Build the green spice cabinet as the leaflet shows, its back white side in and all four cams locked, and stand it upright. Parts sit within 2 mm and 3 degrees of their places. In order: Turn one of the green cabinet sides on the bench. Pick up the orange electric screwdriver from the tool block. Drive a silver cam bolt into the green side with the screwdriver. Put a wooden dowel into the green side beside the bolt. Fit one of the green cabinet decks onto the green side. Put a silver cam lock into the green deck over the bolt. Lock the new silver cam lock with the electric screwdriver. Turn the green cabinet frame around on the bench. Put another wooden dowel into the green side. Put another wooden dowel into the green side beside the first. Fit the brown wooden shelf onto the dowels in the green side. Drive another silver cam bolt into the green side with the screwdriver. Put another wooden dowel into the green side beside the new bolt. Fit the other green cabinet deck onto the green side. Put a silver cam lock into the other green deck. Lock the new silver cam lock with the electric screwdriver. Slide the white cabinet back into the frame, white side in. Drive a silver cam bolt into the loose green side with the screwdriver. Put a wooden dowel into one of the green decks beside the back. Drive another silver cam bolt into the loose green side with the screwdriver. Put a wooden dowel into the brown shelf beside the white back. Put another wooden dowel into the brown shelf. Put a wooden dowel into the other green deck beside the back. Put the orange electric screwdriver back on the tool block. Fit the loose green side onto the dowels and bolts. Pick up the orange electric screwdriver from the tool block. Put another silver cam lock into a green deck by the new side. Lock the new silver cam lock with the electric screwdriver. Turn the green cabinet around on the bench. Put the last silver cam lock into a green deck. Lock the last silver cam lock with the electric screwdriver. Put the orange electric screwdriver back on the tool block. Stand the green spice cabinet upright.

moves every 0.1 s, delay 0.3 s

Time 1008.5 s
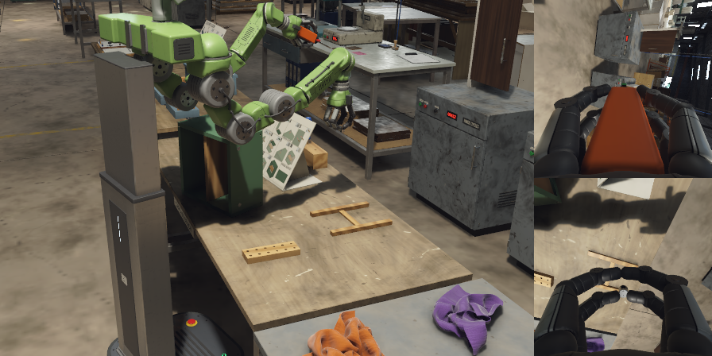C523 R561671784500600500576500565000t518492630i518505630m482512631r482488631e501636741 L540605891572545552535411529034t519526646i518476646m482475646r482526646e446626823

Li503543477m503543477r503456475 B480554490
Li503543477m503543477r503456475 B479557490
Li503543477m503543477r503456475 B478561489
Li503543477m503543477r503456475 B477563488
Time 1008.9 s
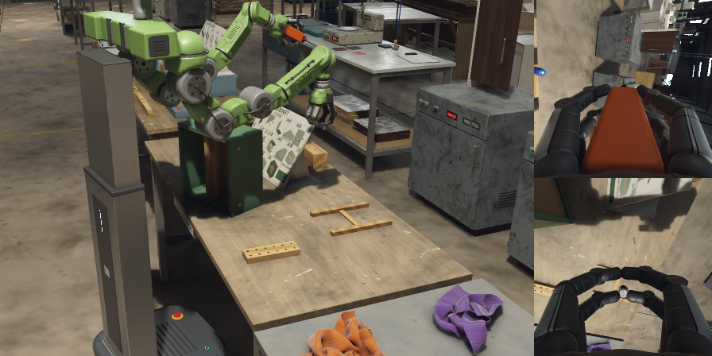C523 R544671792500600500577500563000t518492630i518505630m482512631r482488631e483636751 L526606899574546550536411528034t519526646i518476646m482475646r482526646e430626834

Li503543477m503543477r503456475 B477564488
Li503543477m503543477r503456475 B476565488
Li503543477m503543477r503456475 B476567487
Li503543477m503543477r503456475 B476567487
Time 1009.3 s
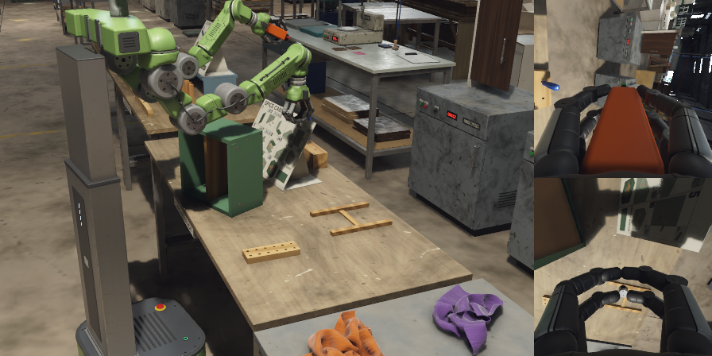C523 R522671803500600500580500561000t518492630i518505630m482512631r482488631e461636764 L508605911575546547537411527034t519526646i518476646m482475646r482526646e410626849

Li503543477m503543477r503456475 B475567488
Li503543477m503543477r503456475 B475567488
Li503543477m503543477r503456475 B476567487
Li503543477m503543477r503456475 B476566487
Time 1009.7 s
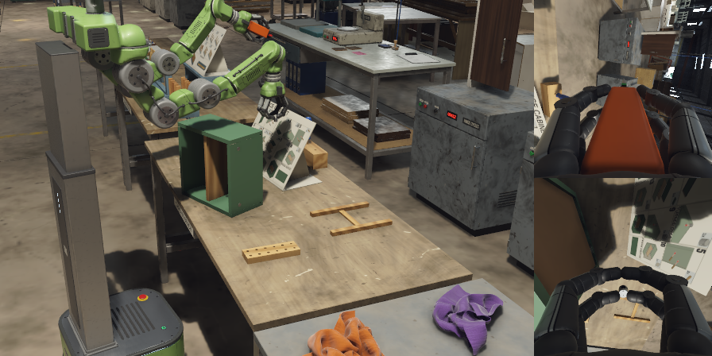C523 R499670816500600500582500557000t518492630i518505630m482512631r482488631e436636780 L489605925577546544538411525034t519526646i518476646m482475646r482526646e389626867

Li503543477m503543477r503456475 B476565488
Li503543477m503543477r503456475 B477563489
Li503543477m503543477r503456475 B478560489
Li503543477m503543477r503456475 B479557489
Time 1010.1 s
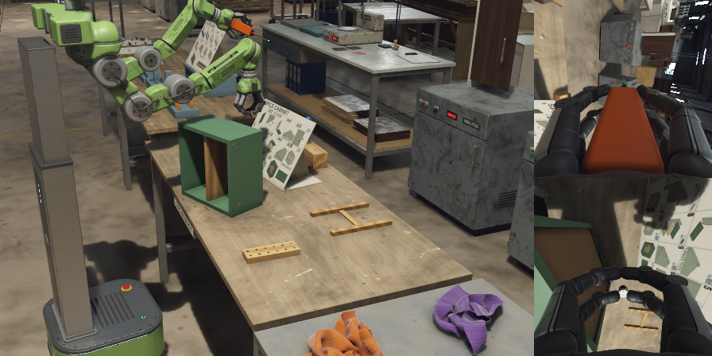C523 R476670830500600500584500554000t518492630i518505630m482512631r482488631e412636796 L470605939579546541539411524034t519526646i518476646m482475646r482526646e368626885

Li503543477m503543477r503456475 B480555489
Li503543477m503543477r503456475 B481552490
Li503543477m503543477r503456475 B483548491
Li503543477m503543477r503456475 B484544492
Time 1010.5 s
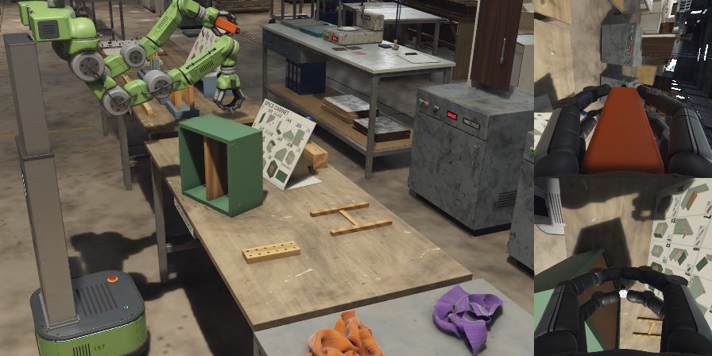C523 R456670845501600499586500551000t518492630i518505630m482512631r482488631e391636812 L453606954580546539540411523034t519526646i518476646m482475646r482526646e350626902

Li503543477m503543477r503456475 B485540493
Li503543477m503543477r503456475 B486536493
Li503543477m503543477r503456475 B488532494
Li503543477m503543477r503456475 B490527495
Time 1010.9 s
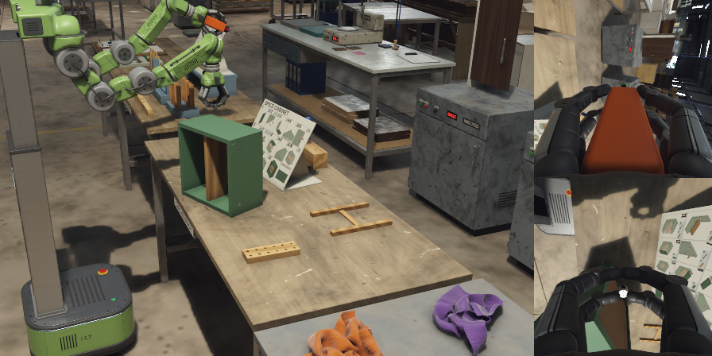C523 R440670856501600499587500549000t518492630i518505630m482512631r482488631e374636826 L441606965581546536540411521034t519526646i518476646m482475646r482526646e336626917

Li503543477m503543477r503456475 B492522496
Li503543477m503543477r503456475 B494517497
Li503543477m503543477r503456475 B496512498
Li503543477m503543477r503456475 B497506498
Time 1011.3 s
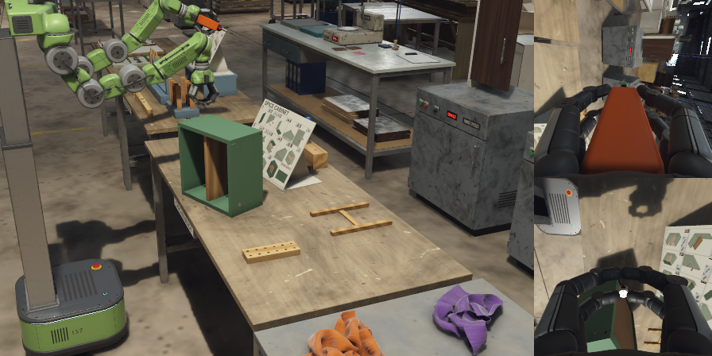C523 R429670864501600499588500547000t518492630i518505630m482512631r482488631e363636835 L432605973582545535541411521034t519526646i518476646m482475646r482526646e326626927

Li503543477m503543477r503456475
Li503543477m503543477r503456475
Li503543477m503543477r503456475
Li503543477m503543477r503456475
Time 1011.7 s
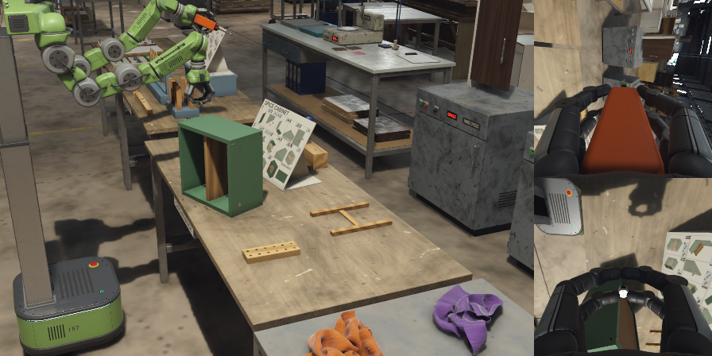C523 R426670867500600499588500547000t518492630i518505630m482512631r482488631e359636838 L429606976582546534541411520034t519526646i518476646m482475646r482526646e323626931

Li503543477m503543477r503456475
Li503543477m503543477r503456475
Li503543477m503543477r503456475
Li503543477m503543477r503456475
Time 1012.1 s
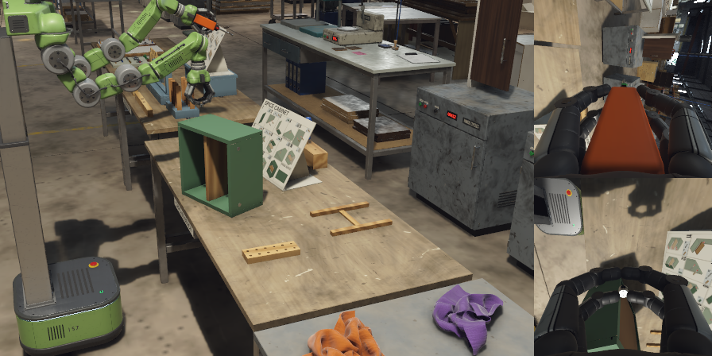C523 R426671866500600500589500546000t518492630i518505630m482512631r482488631e359636838 L430605975582546534541411520034t519526646i518476646m482475646r482526646e323626930

Li503543477m503543477r503456475
Li503543477m503543477r503456475
Li503543477m503543477r503456475
Li503543477m503543477r503456475
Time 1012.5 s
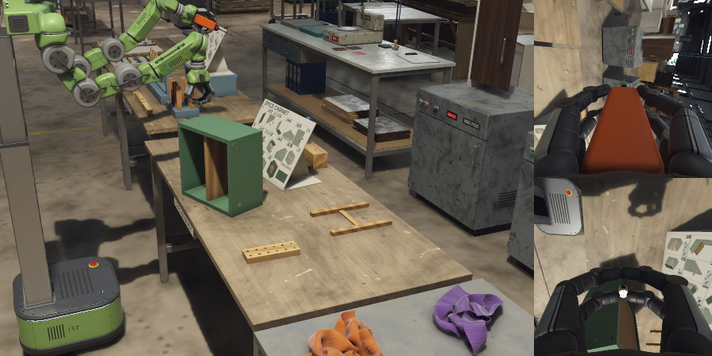C523 R426670867500600500589500547000t518492630i518505630m482512631r482488631e359636838 L429606976582546534541411520034t519526646i518476646m482475646r482526646e323626930

Li503543477m503543477r503456475
Li503543477m503543477r503456475
Li503543477m503543477r503456475
Li503543477m503543477r503456475
Li503543477m503543477r503456475
Li503543477m503543477r503456475
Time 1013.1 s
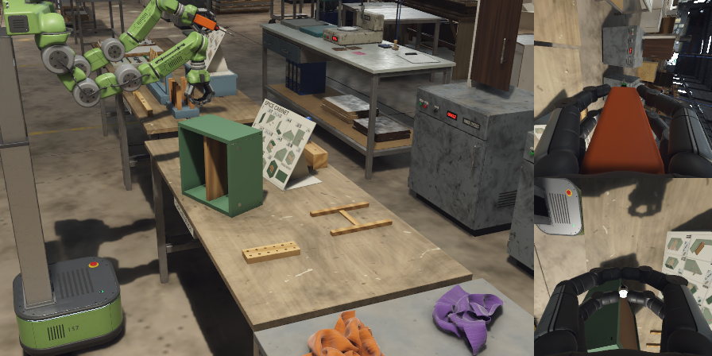C523 R426670866500600500589500547000t518492630i518505630m482512631r482488631e359636838 L430606975582546534541411520034t519526646i518476646m482475646r482526646e323626930

R498499498499498500500 Li503543477m503543477r503456475
R497499496497494499500 Li503543477m503543477r503456475
R496500492493487498500 Li503543477m503543477r503456475
R495500487488480497500 Li503543477m503543477r503456475
R494501485486476497500 Li503543477m503543477r503456475
R493501485485475497500 Li503543477m503543477r503456475
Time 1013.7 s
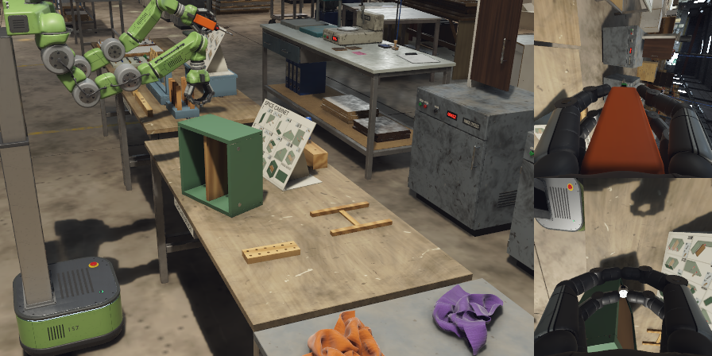C523 R425671865501600496585501553000t518492630i518505630m482512631r482488631e358635838 L430606975582546534541411520034t519526646i518476646m482475646r482526646e323626930

R494501485484475498500 Li503543477m503543477r503456475
R494501485484475500500 Li503543477m503543477r503456475
R494501485484476502500 Li503543477m503543477r503456475
R494502485483476502500e487500501 Li503543477m503543477r503456475e502500501
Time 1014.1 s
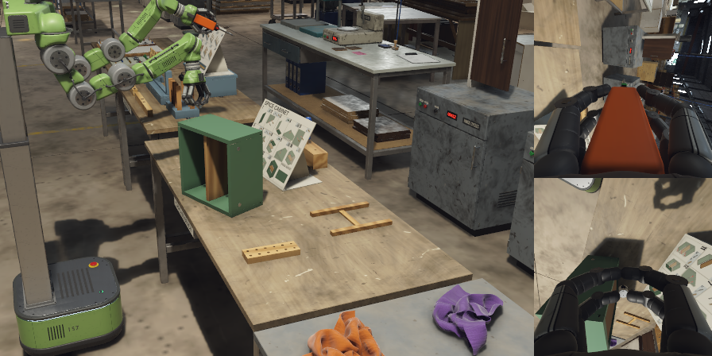C523 R424671859511597477561512578000t518492630i518505630m482512631r482488631e352635839 L430606975582546534541411520034t519526646i518476646m482475646r482526646e323626930

R495502485483477503500e488503500 Li503543477m503543477r503456475
R494502486483478504500e489509500 Li503543477m503543477r503456475
R494502485481478505500e489513500 Li503543477m503543477r503456475
R495501485481478505500e487512499 Li503543477m503543477r503456475
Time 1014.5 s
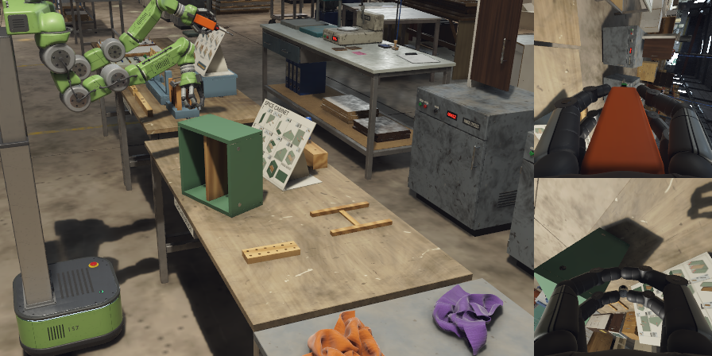C523 R422672852520589460528534590000t518492630i518505630m482512631r482488631e345636839 L430605975582546534541411520034t519526646i518476646m482475646r482526646e323626930

R495501486481479506500 Li503543477m503543477r503456475
R494502485480480507500 Li503543477m503543477r503456475
R494502485480481508500 Li503543477m503543477r503456475
R494502485480481509500 Li503543477m503543477r503456475
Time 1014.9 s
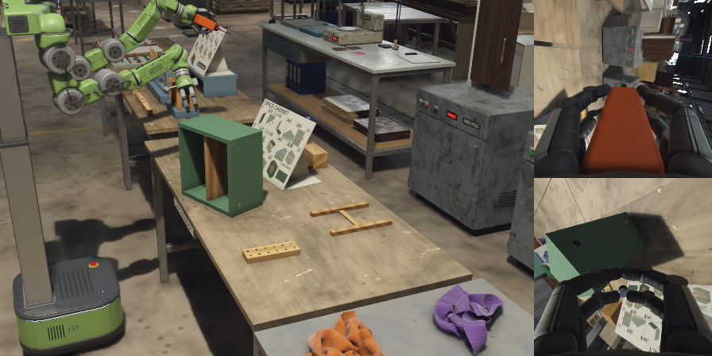C523 R421673845530578445495559581000t518492630i518505630m482512631r482488631e339641839 L430606975582546534541411520034t519526646i518476646m482475646r482526646e323626931

R495502485479482510500 Li503543477m503543477r503456475
R495502485479483510500 Li503543477m503543477r503456475
R495503486479484510500 Li503543477m503543477r503456475
R495503486478484510500 Li503543477m503543477r503456475
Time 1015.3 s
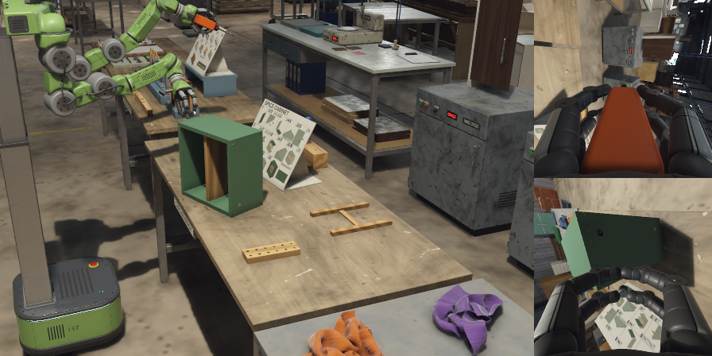C523 R419673839539564434465577553000t518492630i518505630m482512631r482488631e332644836 L430606975582546534541411520034t519526646i518476646m482475646r482526646e323626931

R494502485477485511500 Li503543477m503543477r503456475
R494502485477486511500 Li503543477m503543477r503456475
R495502485477487511500 Li503543477m503543477r503456475
R495502486477488511500 Li503543477m503543477r503456475
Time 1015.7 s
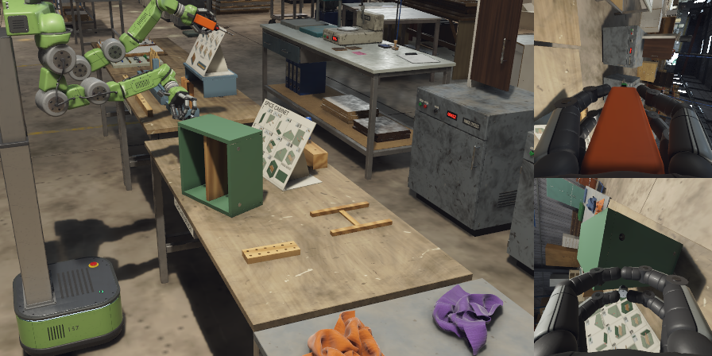C523 R418674832548547426443581515000t518492630i518505630m482512631r482488631e326648833 L430606975582546534541411520034t519526646i518476646m482475646r482526646e323626931

R495502486478489511500 Li503543477m503543477r503456475
R495502486479490511500 Li503543477m503543477r503456475
R495502487479492511500 Li503543477m503543477r503456475
R496502488479493510500 Li503543477m503543477r503456475
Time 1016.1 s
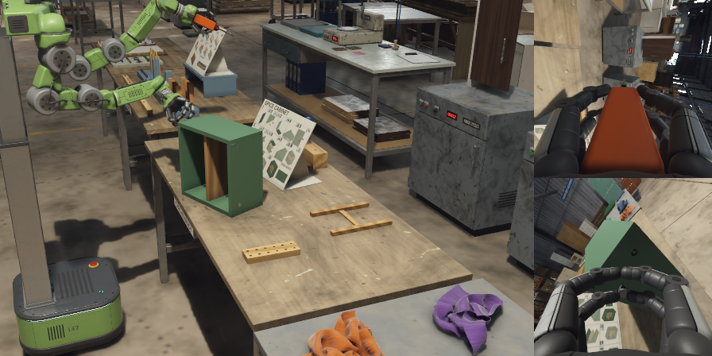C523 R416674826556530423430567475000t518492630i518505630m482512631r482488631e320654828 L430606975582546534541411520034t519526646i518476646m482475646r482526646e323626931

R496502488480493509500 Li503543477m503543477r503456475
R496501488481493509500 Li503543477m503543477r503456475
R496501488481494509500 Li503543477m503543477r503456475
R496501489482495508500 Li503543477m503543477r503456475
